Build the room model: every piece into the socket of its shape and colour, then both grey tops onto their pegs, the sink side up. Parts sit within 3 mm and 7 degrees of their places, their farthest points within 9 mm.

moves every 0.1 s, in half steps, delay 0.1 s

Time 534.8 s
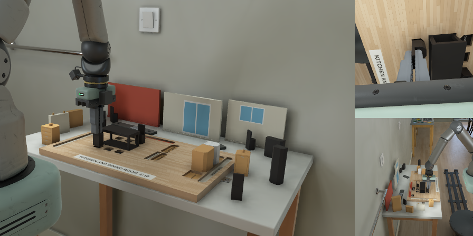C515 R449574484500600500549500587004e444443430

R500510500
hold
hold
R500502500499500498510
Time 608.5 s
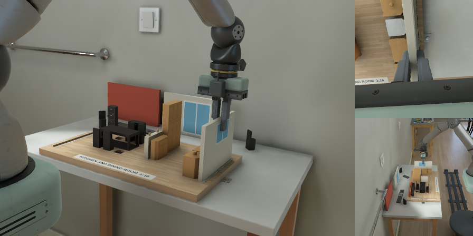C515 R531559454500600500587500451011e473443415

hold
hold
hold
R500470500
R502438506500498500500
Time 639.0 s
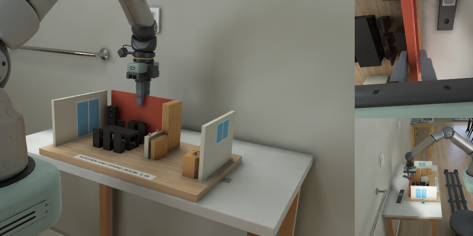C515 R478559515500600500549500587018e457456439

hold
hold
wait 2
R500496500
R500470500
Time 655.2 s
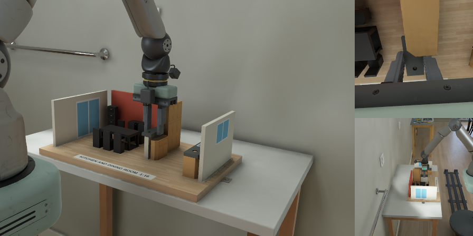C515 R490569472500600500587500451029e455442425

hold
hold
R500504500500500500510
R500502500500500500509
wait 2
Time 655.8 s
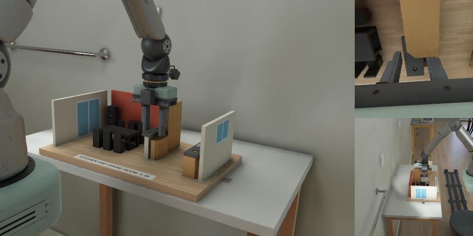C515 R490570472500600500587500451038e455442426

hold
hold
R500470500
R497438500
R485412494
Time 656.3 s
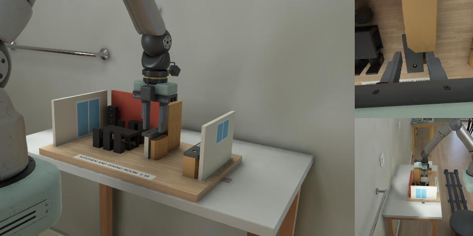C515 R490565473500600500587500451038e454441424

R471400490500500500540
R456396487500500500540
R446406484498500501540
R453430486498500501540
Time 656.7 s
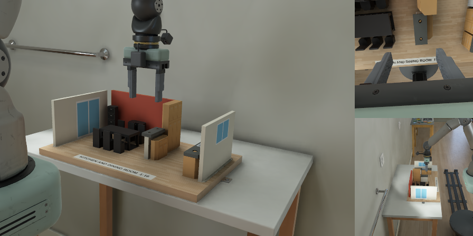C515 R482543470500600501587500451080e446430411

R466454489
R482476494
hold
hold
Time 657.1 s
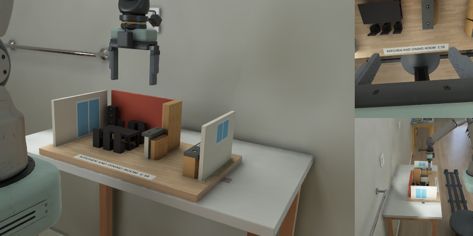C515 R476534468500600500587500451110e441426401

hold
hold
hold
hold
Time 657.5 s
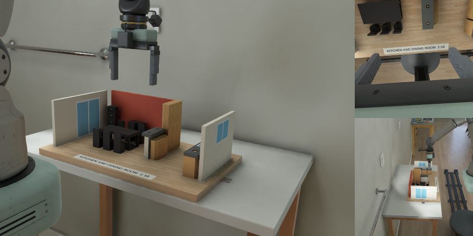C515 R476535468500600500587500451110e441426402

hold
hold
hold
hold
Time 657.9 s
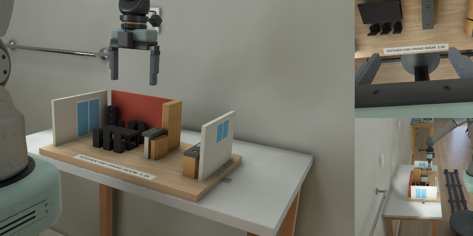C515 R476535468500600500587500451110e441426402

done
